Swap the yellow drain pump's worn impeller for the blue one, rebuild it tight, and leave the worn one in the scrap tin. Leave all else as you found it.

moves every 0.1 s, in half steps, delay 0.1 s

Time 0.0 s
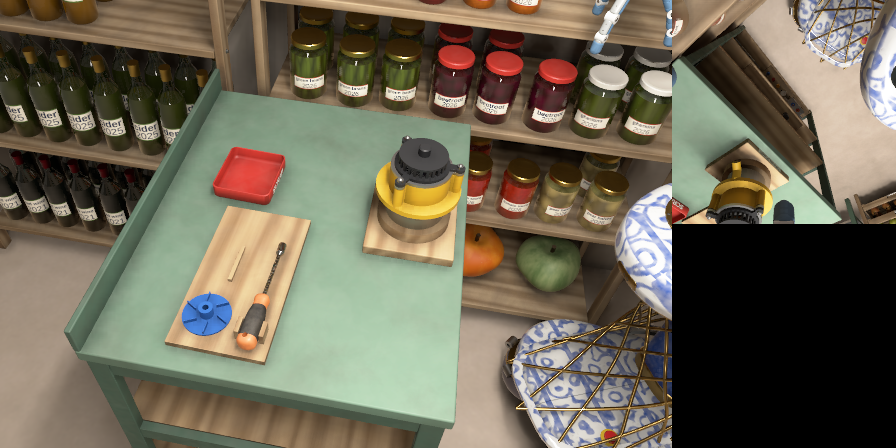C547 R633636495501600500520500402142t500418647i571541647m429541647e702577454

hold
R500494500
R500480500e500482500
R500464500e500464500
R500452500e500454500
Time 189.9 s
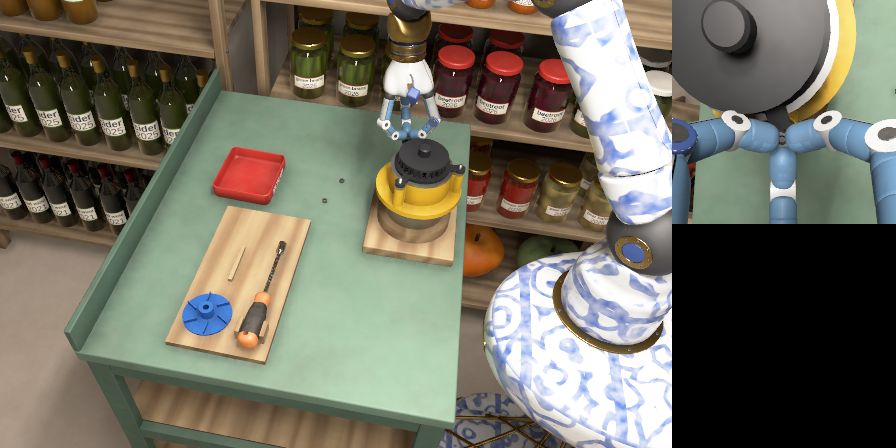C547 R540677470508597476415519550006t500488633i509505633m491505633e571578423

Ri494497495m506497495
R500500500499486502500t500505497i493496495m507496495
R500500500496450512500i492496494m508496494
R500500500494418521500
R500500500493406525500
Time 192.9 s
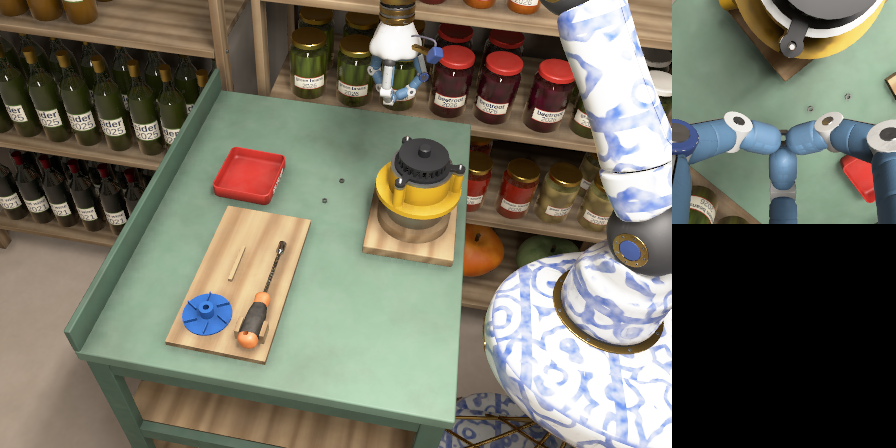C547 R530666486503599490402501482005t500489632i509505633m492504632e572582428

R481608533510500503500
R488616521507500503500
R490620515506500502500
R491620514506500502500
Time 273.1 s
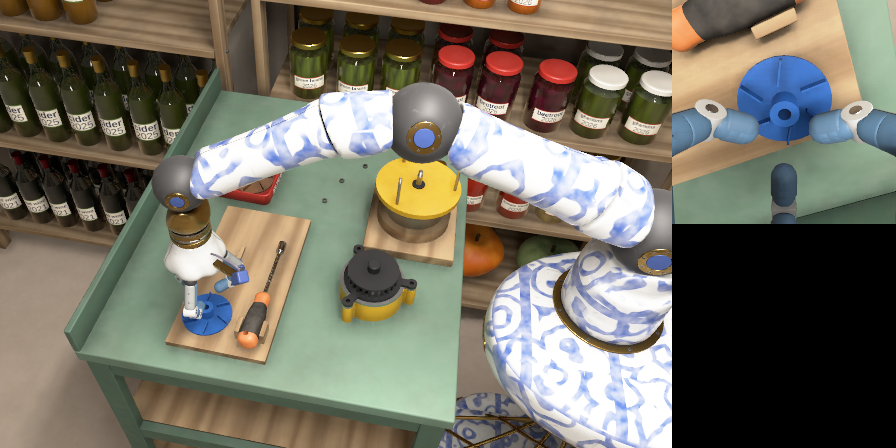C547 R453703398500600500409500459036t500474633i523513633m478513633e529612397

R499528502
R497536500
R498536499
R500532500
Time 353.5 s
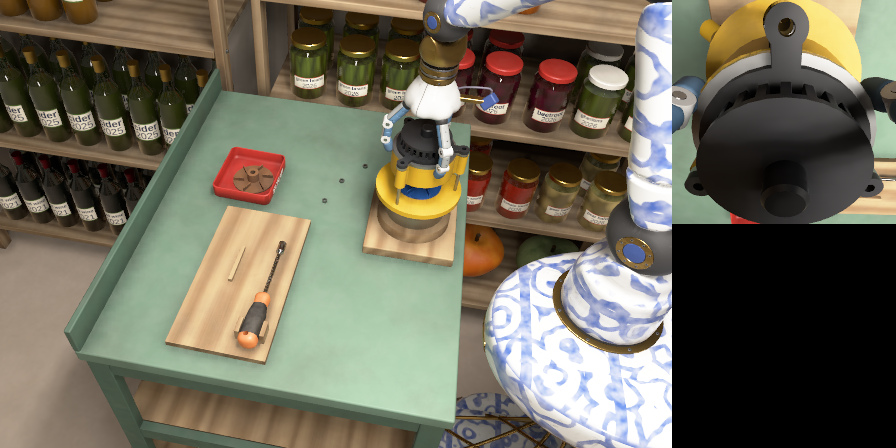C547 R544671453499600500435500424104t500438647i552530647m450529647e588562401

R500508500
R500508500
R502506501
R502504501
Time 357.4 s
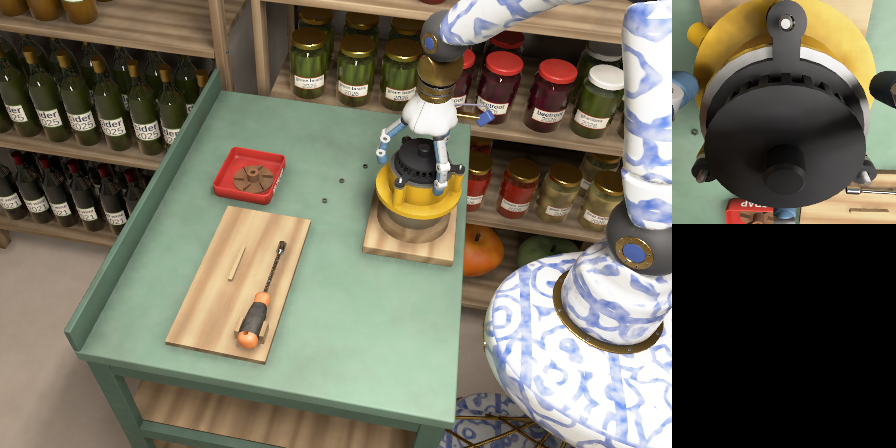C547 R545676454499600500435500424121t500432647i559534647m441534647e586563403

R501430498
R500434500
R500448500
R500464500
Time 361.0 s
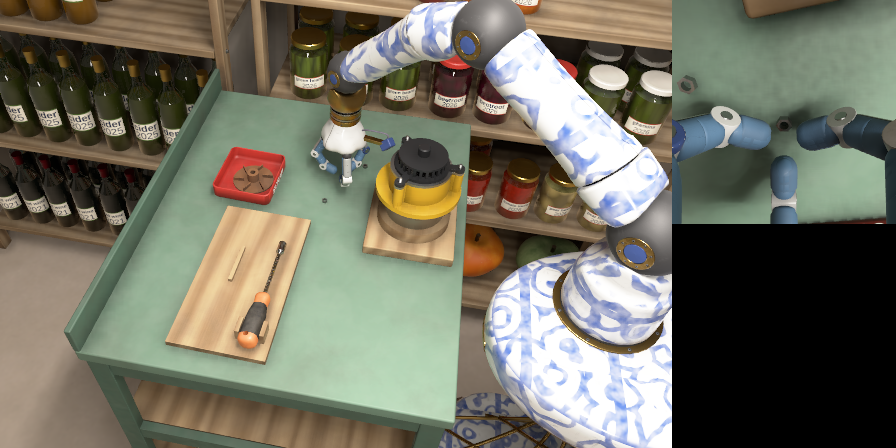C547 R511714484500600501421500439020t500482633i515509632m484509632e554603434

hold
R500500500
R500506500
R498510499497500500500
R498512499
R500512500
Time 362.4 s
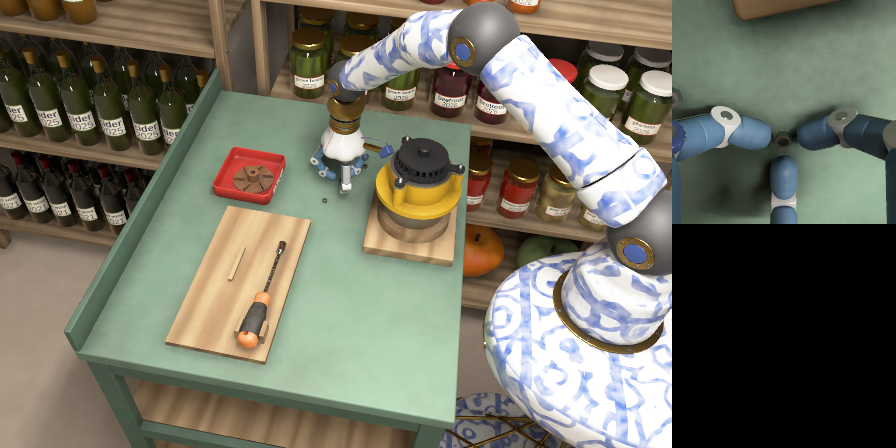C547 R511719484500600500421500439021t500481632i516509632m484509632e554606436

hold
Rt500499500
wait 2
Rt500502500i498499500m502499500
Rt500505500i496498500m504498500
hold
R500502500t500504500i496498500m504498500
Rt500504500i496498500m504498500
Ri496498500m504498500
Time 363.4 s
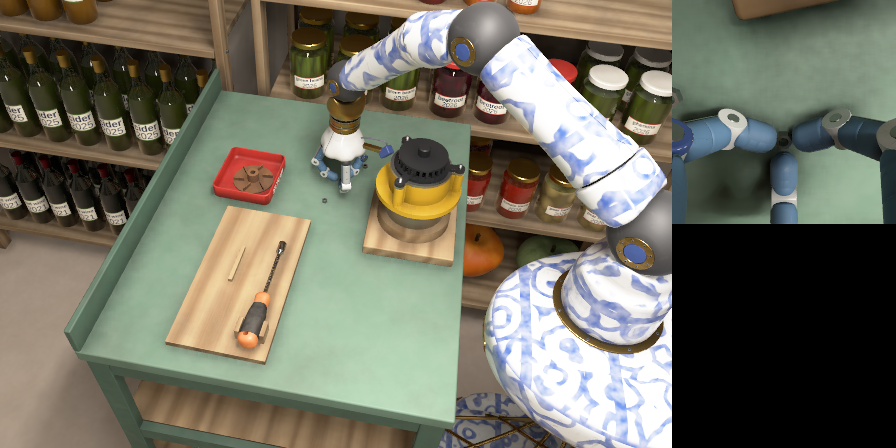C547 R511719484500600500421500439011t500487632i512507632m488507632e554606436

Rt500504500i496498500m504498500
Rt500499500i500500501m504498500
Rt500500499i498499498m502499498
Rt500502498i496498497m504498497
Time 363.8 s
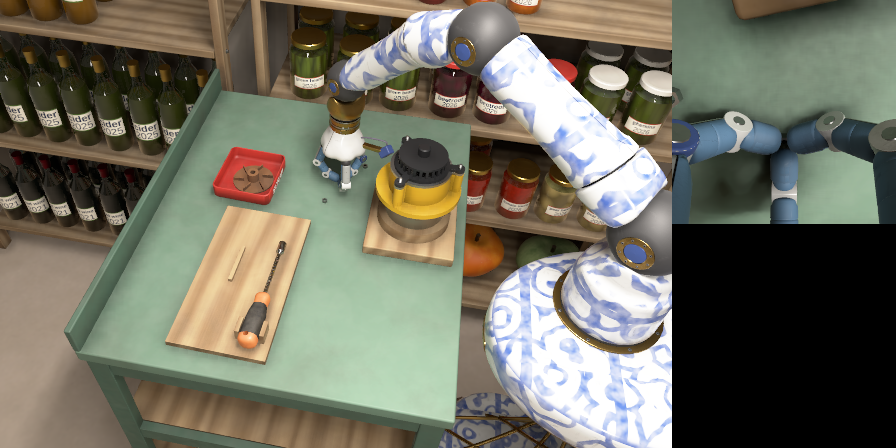C547 R511719484499600500421500439006t500488632i510506632m491505633e554606436

Rm503498497
hold
Ri497498498
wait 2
R500498500
R500496500
R500492500
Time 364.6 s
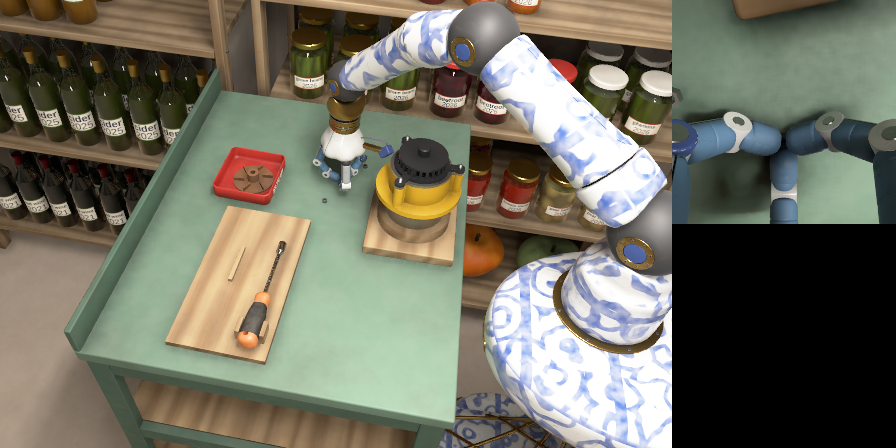C547 R511719484500600500421500439005t500489632i509505632m491505632e554606436

R501488498
R501476498
R503462500
R505434497500502500500
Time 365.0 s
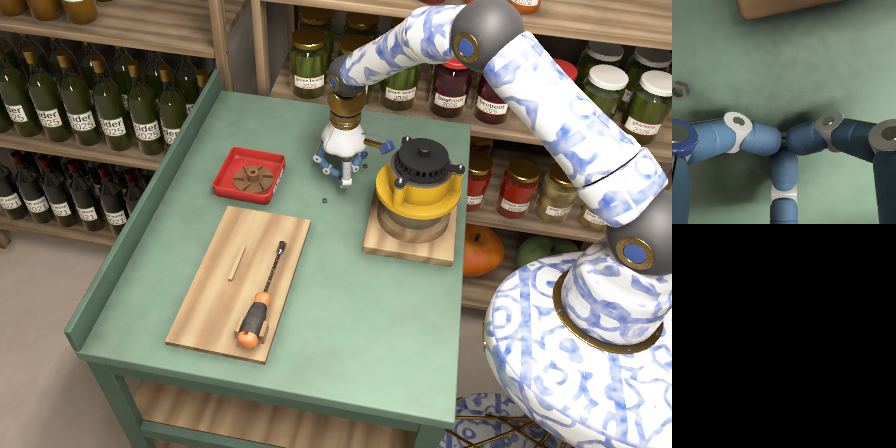C547 R511714484499600500421500439005t500489632i509505632m491505632e555603434

R512408492500506500500
R516392490500508500500
R517388488498508499500
R519388487498508499500
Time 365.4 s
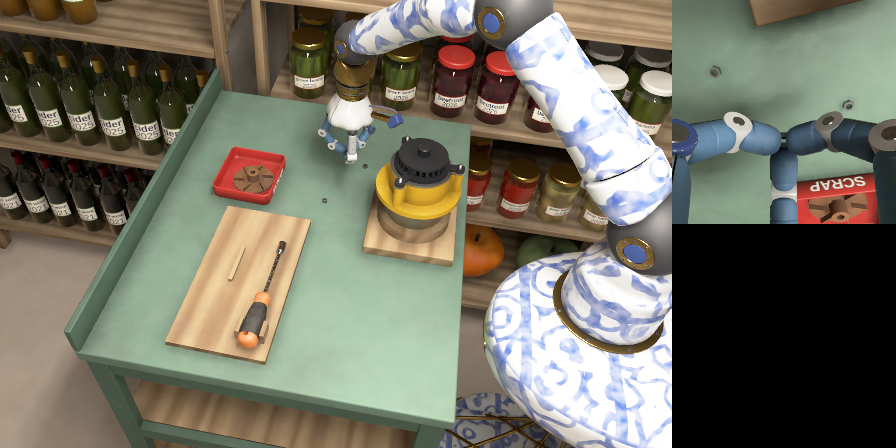C547 R514693482499600500418499443005t500489632i509505632m491505632e561589428

R520388485498510499500
R525388482498512499500
R530396478498516499500
R551422466498524499500
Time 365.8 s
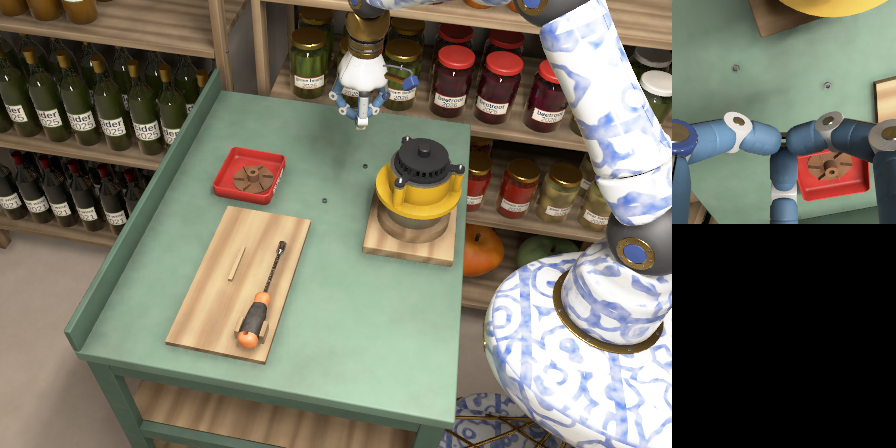C547 R519670478499600500413499451005t500489632i509505632m491505632e569577420

R569452453498534499500
R580478446498540499500
R584492444498542499500
R585500443498542499500
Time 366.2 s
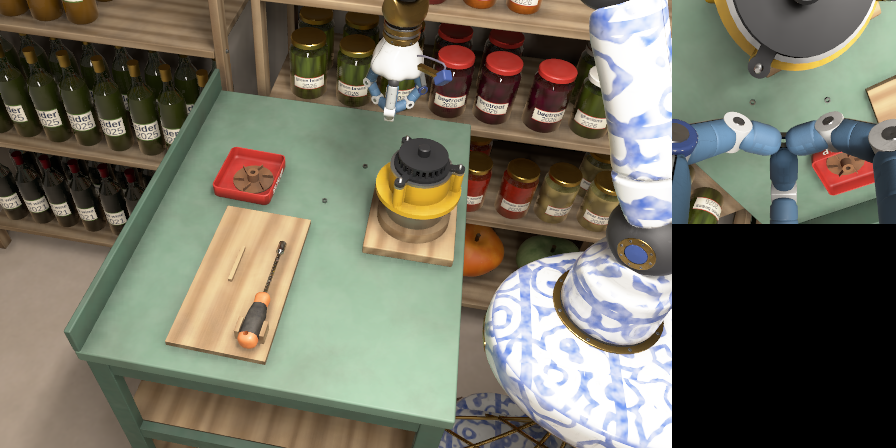C547 R535664468499600500403499476005t500489632i509505632m491505632e580566408

R585500443498542499500
R585500443498542499500
R584504444498542499500
R575518452500536497500
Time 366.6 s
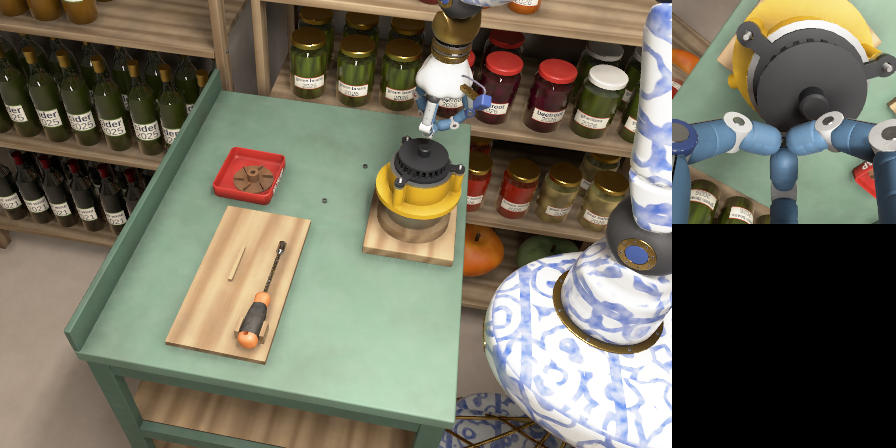C547 R553664456499600501400499506005t500489632i509505632m491505632e592560396

R559532463500528497500
R535534477498518499500
R515528491
R504516498
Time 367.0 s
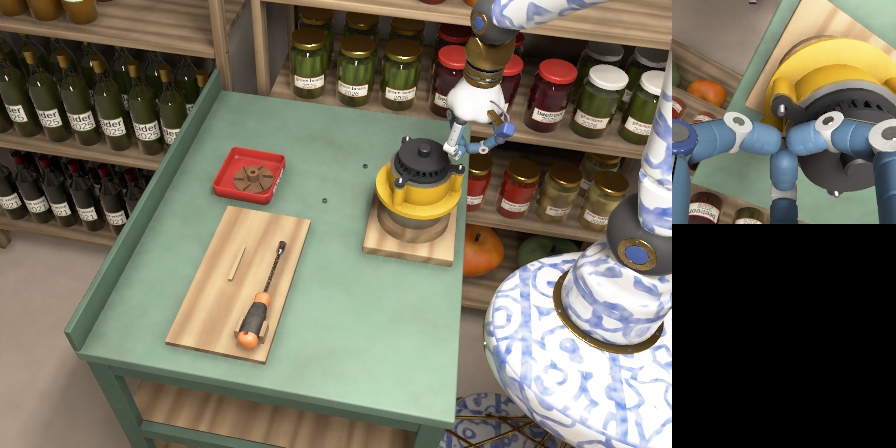C547 R562670450500600501402500520005t500489632i509505632m491505632e596559394

R500506500
hold
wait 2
R500504500
R500508500
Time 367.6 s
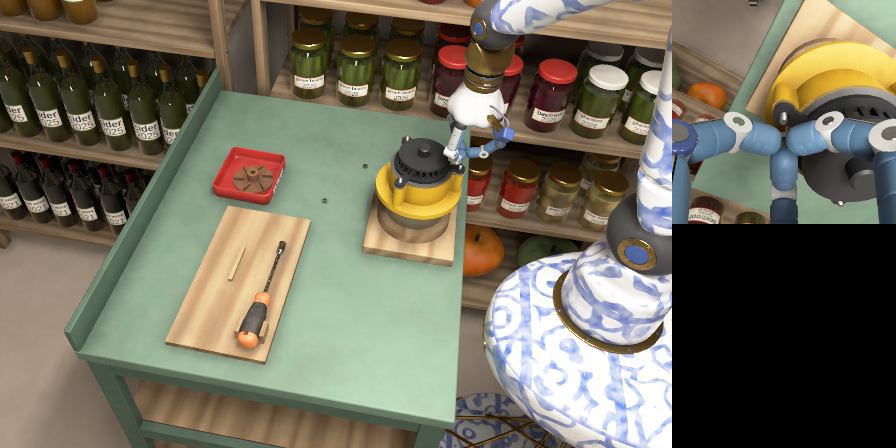C547 R562671450500600500402500520005t500489632i509505632m491505632e595559394

R499512502
R499512502
R499512502
R500510500
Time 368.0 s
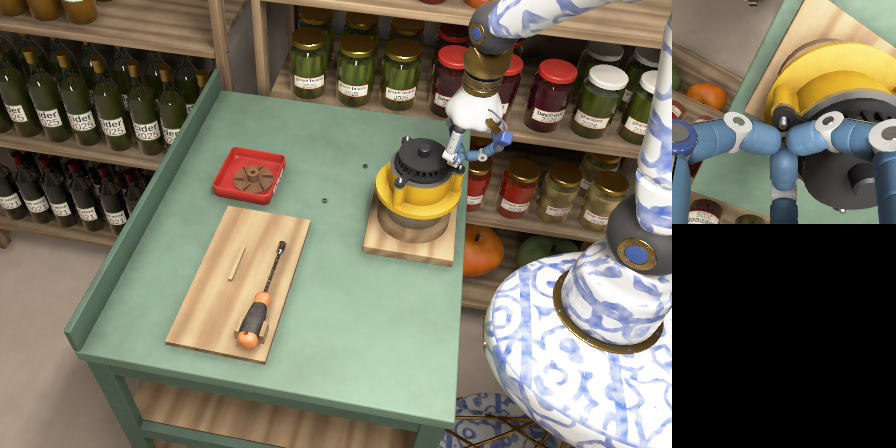C547 R561673450500600500402500520005t500489632i509505632m491505632e594560396

R500512500
R500510500i497497498m502498499
R500508500
R500506500
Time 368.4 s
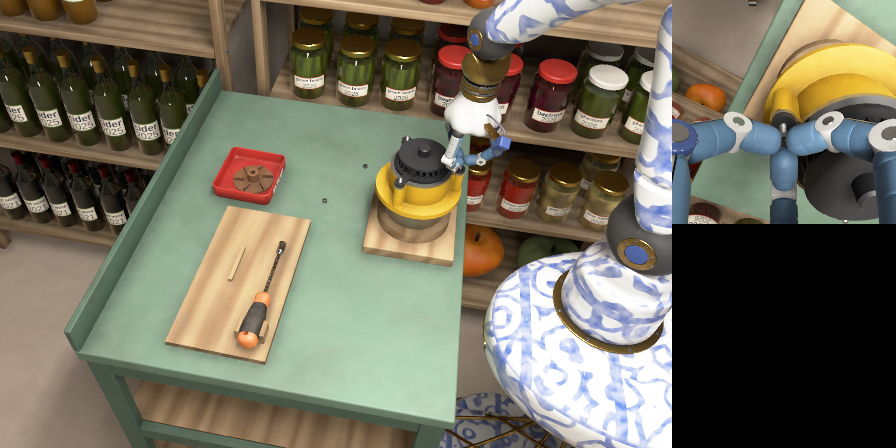C547 R561676450500600500402500520005t500489632i509505632m491505632e593560397

R500506500
R500506500
R500506500
R500504500
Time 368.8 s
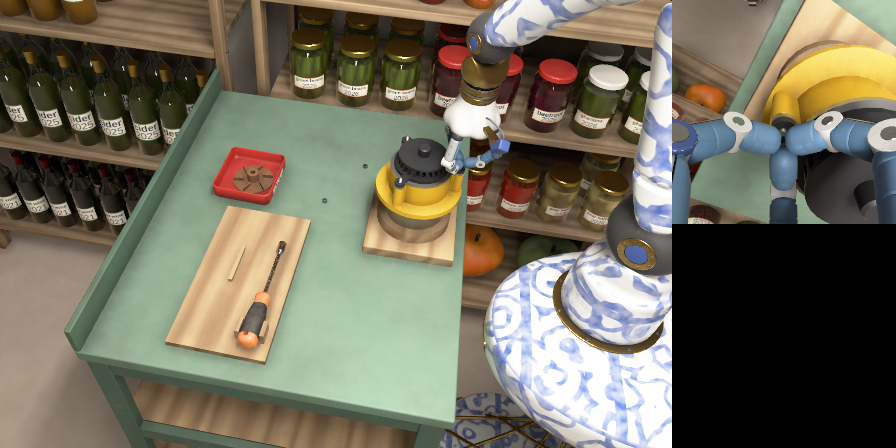C547 R561677450500600500402500520005t500489632i509505632m491504632e592560397

R500500500
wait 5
Rt500502499i499499499m501499499
Rt500501500i499500500m501500500
Rt500499500i501500500m499500500
Rt500498500i502501500m498501500
Rt500497500i503501500m497501500
Rt500496500i503502500m497502500
Rt500495500i505503500m494504500
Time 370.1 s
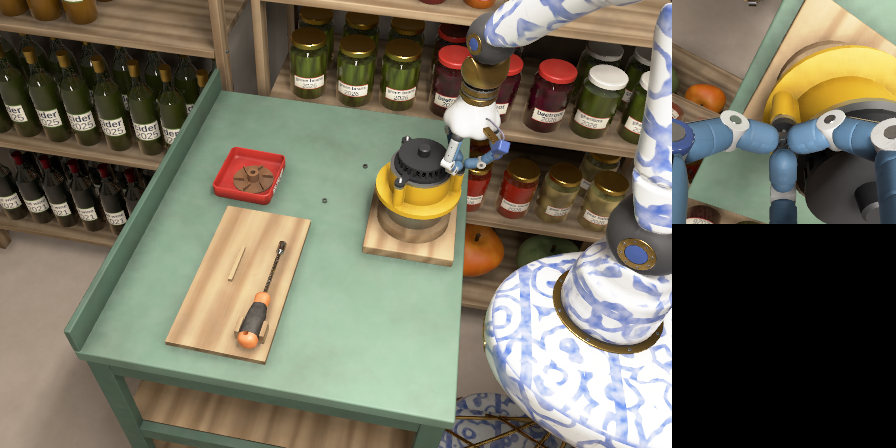C547 R561677450500600500402500520010t500486632i511506632m489506632e592560397

Ri504503501
Rt500497501
Ri502502501m498501501
R500494500
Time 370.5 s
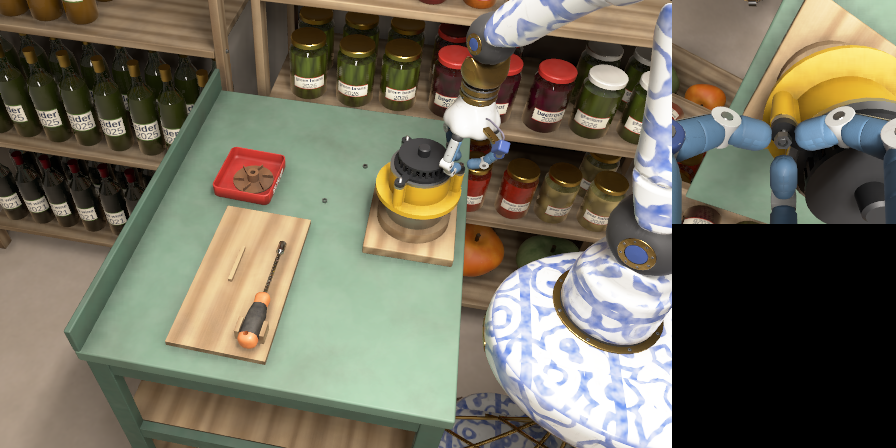C547 R561677450500600500402500520020t500482633i515508632m484509632e592560397

R500482500
R497462500
R493440502
R470436509498498499500
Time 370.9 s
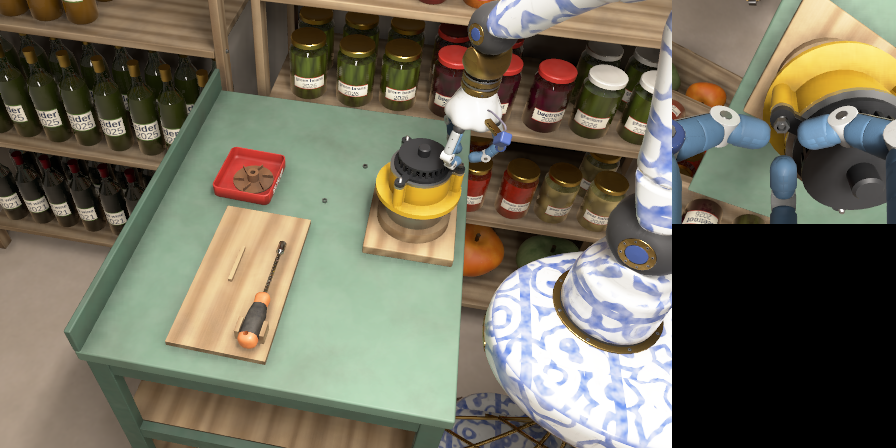C547 R561669450500600501402500520021t500481633i516509633m484509633e596559394

R431456521498492499500
R401482533498488499500
R389496536500488500500
R389500536500486503500
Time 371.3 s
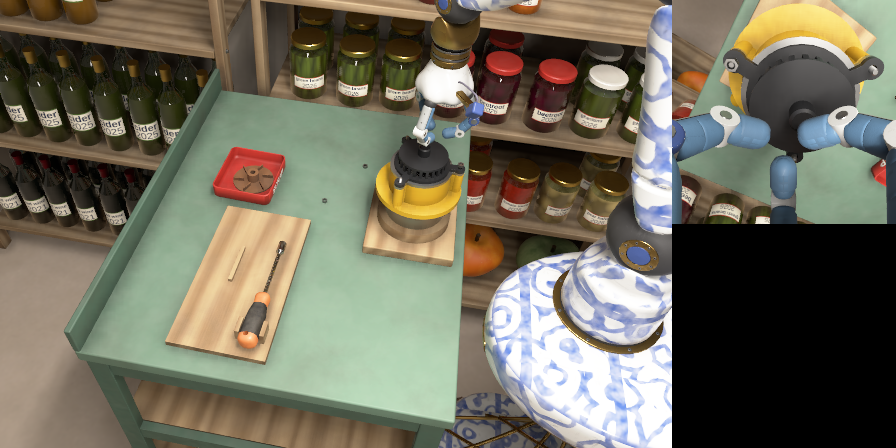C547 R543663456501600500401501513021t500481633i516509633m484509633e586562400

R389500536500486503500
R387506537500486500500
R389516536502488501500
R402538531500488503500
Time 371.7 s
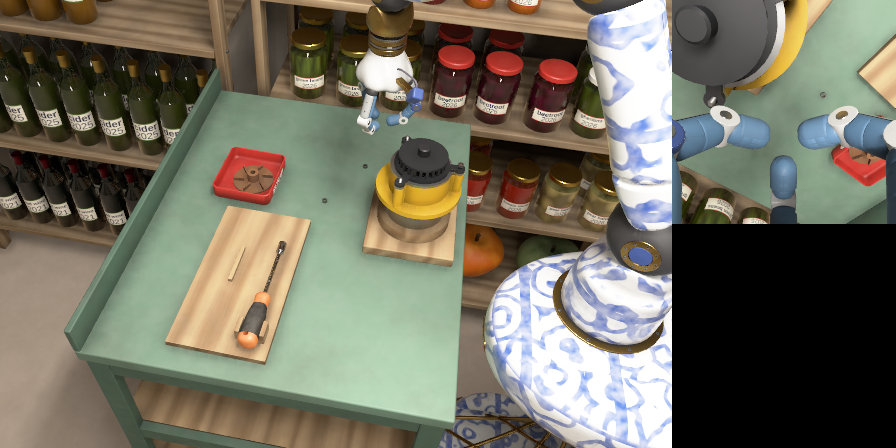C547 R519665464501600500400501503021t500481633i516509633m484509633e571571409

R429570524500492503500
R452598518500494503500
R468612510
R478616508502498501500
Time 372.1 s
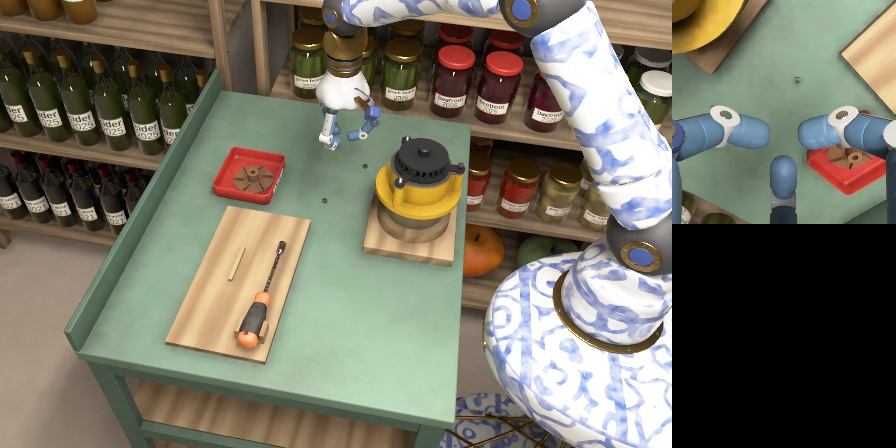C547 R508683468501600499400501498021t500481633i516509633m484509633e559583418

R482618506502498501500
R482614506
R485602506502498501500
R489582504
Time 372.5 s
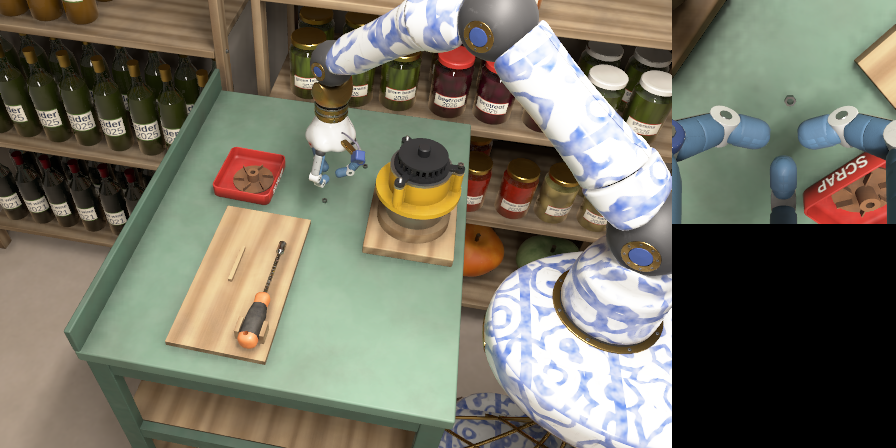C547 R504706469501600499400501497021t500481633i516509633m484509633e551595424

R492554504
R496530502
hold
R500502500
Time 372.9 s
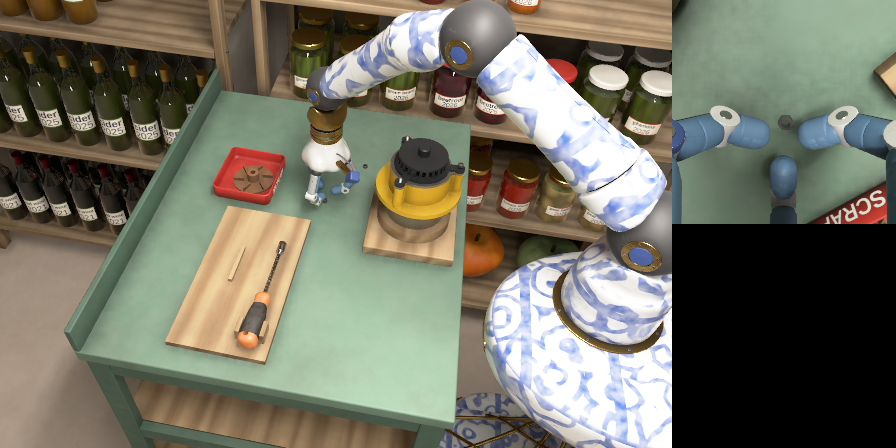C547 R503714469501600500400501497021t500481633i516509633m484509633e549600426

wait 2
R500502500
R498506499
R498510499
R500512497
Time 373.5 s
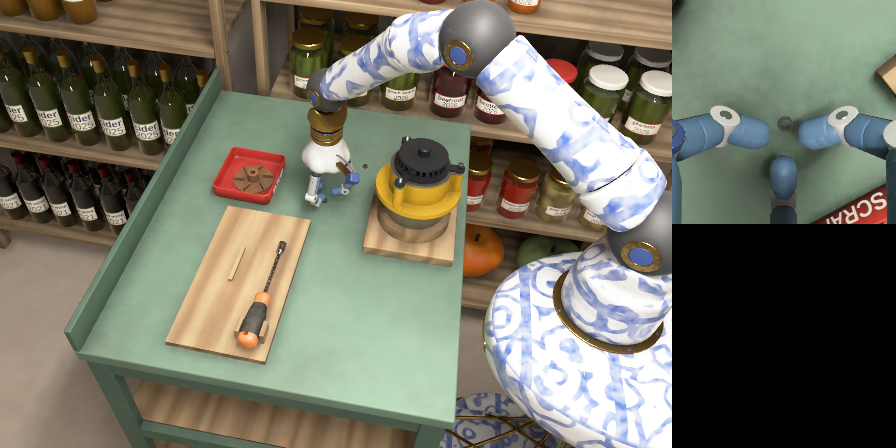C547 R502715469500600500400500497021t500481633i516509633m484509633e548601426

R501512498499502502500
R500512500
R499510502
R500510500
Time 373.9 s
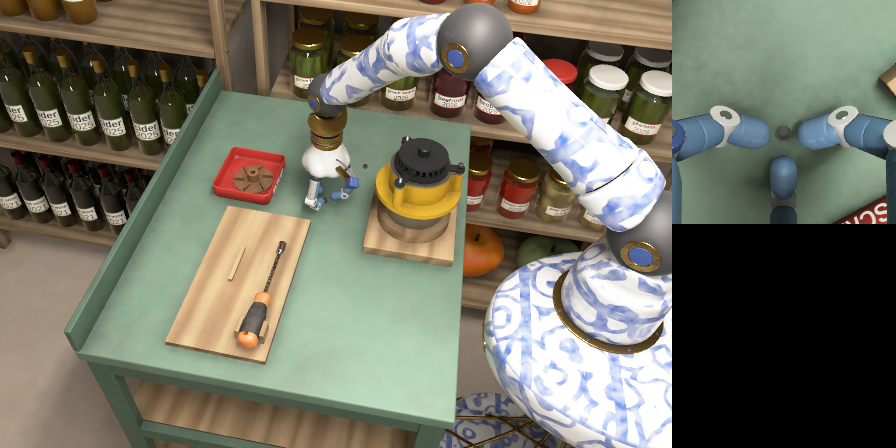C547 R502718469500600499400500497021t500481633i516509633m484509633e548603427

R500508500
R502508501
R500506500
R500500500
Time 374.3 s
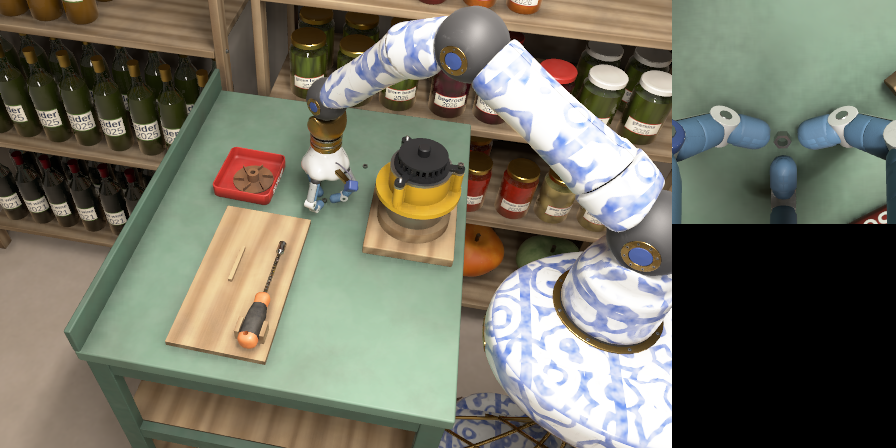C547 R502719469500600499400500497021t500482633i516509633m484509633e547603427

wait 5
Rt500501500i499500500m501500500
Rt500505500i496497500m505498500
hold
Rt500505500i496497500m505497500
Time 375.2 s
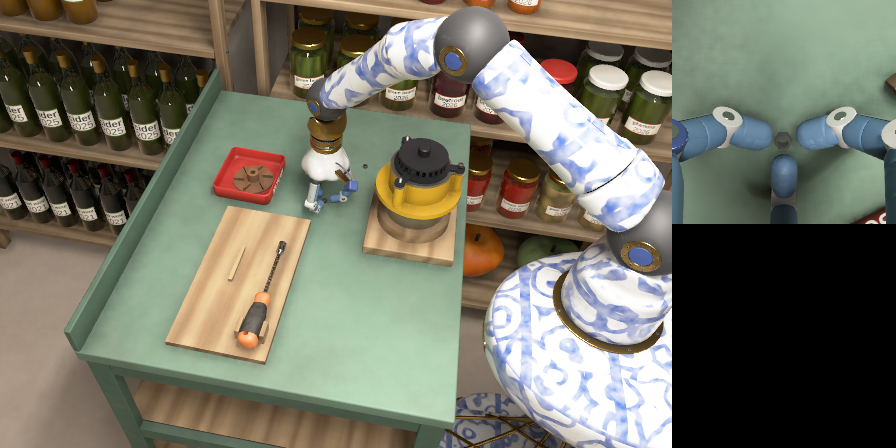C547 R502719469500600499400500497014t500485633i513507633m487508633e547603427

R501502498t500504500i495498500m504497500
Rt500504500i495498500m504497500
Rt500504500i495498500m504497500
Rt500500499i499499499m501500499
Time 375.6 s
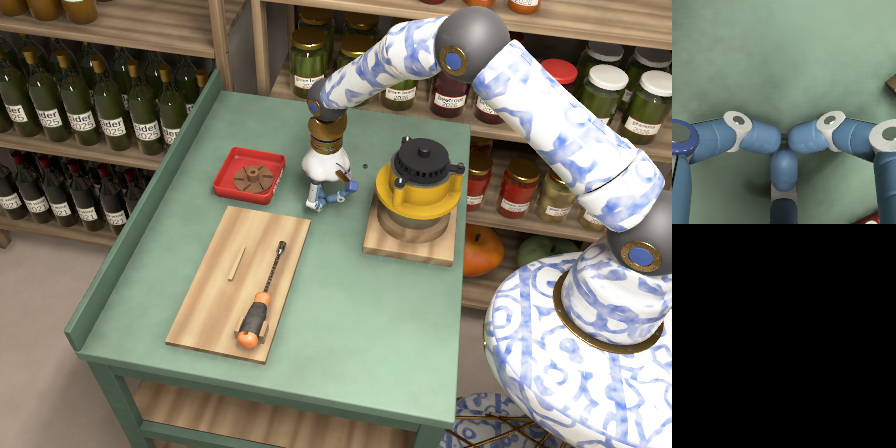C547 R502719469500600499400500497006t500489633i509506633m490505633e548603427

Rt500501498i497498497m504498497
Rt500502497i496497496m505498496
Ri496498497m504498497
R500500500
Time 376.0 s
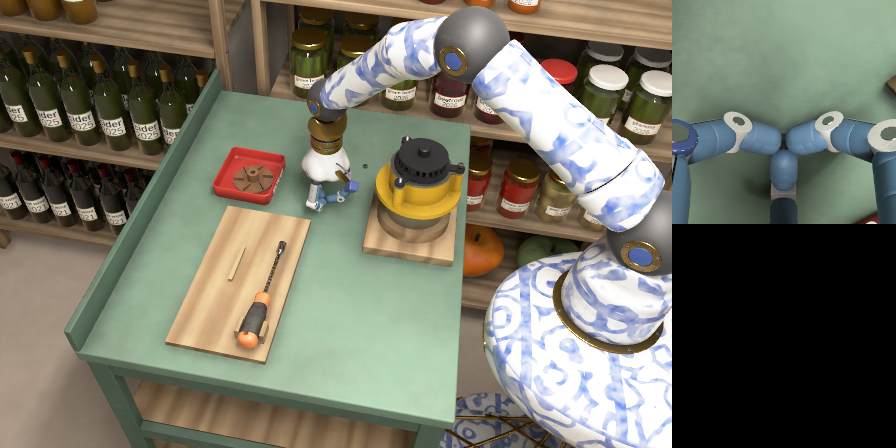C547 R502719469500600499400500497005t500489631i509505632m491505632e547603427

Rt500502499
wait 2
R500498500
R500496500
R500492500
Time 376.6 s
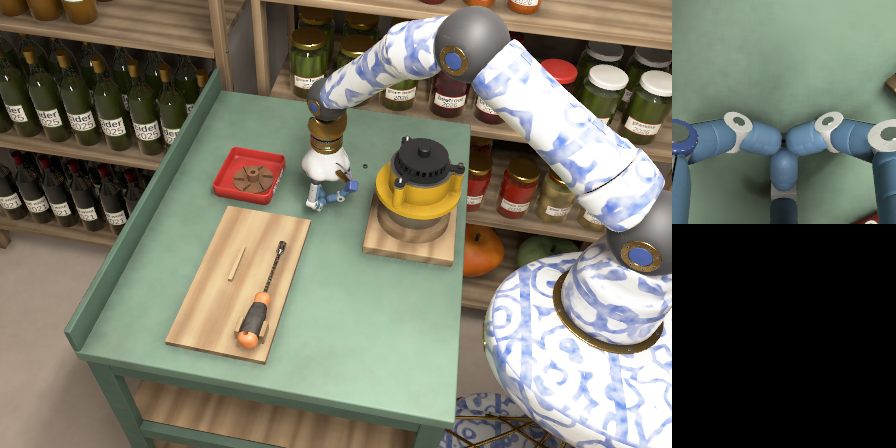C547 R502719469500600499400500497005t500489632i509505632m491505632e548603427

R500486500
R500476500
R503462500
R507434495
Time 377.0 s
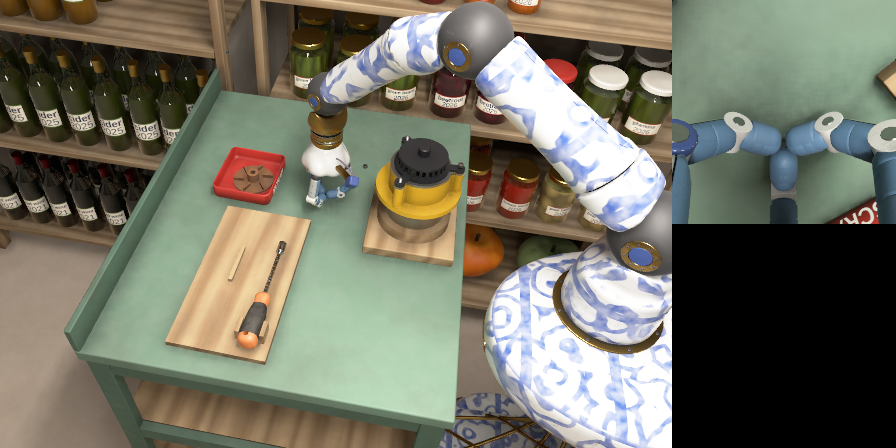C547 R503714469500600499400500497005t500489632i509505632m491505632e549600426

R510408490501502498500
R513392487501504498500
R515390484
R515388484500502500500
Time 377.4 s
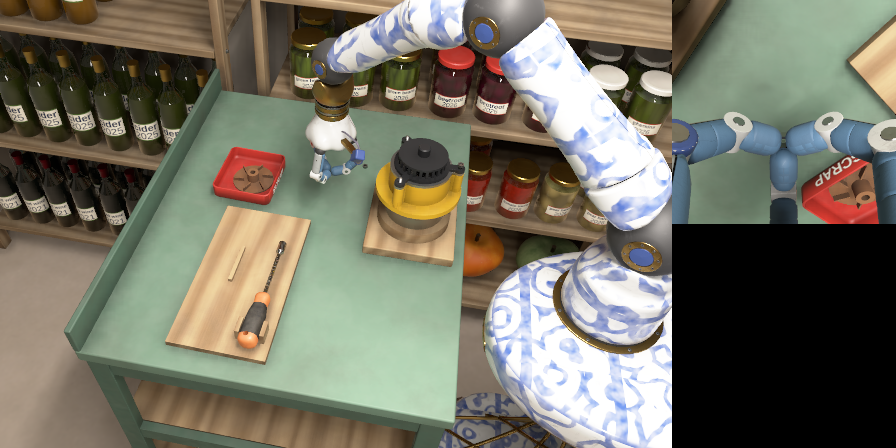C547 R505693467500600500400500499005t500489632i509505632m491505632e556587419

R518388484498504499500
R524390480498506499500
R531398471498506499500
R551424454498510499500
